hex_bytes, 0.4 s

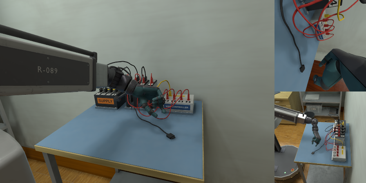R 62 289 588, 43 67 -61, 80 2 60, 14, tips 15 24 122, 15 70 123, 6 36 87, -8 32 78, -18 32 70. Base. Camera 386, -3 31 95, 100 9 0

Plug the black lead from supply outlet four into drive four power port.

96C89A99B86D7188A9D88800800800800800800800800800800800800800800800800800800
